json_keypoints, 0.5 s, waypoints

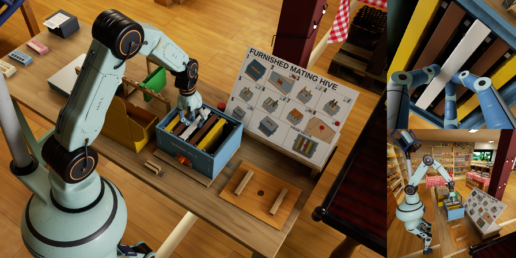R 438 -72 144, -1 -16 -99, -17 97 -15, 14, tips 0 -28 147, 4 5 146, -10 4 144. Base. Camera -295 -681 1284, 48 40 -78, 64 -77 0
{"arm": {"points": [439.8, -53.4, 262.0, 441.3, -88.7, 146.1, 435.5, -56.0, 141.0], "thumb": [0.0, -27.7, 147.3], "index": [3.8, 5.0, 145.9], "middle": [-9.7, 4.0, 144.3]}, "base": [0.0, 0.0, 0.000]}

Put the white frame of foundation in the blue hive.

{"arm": {"points": [441.8, -42.9, 265.8, 440.0, -80.6, 151.4, 436.2, -60.9, 146.8], "thumb": [0.0, -8.7, 139.3], "index": [-0.1, -7.6, 140.8], "middle": [-6.5, -3.5, 141.3]}}
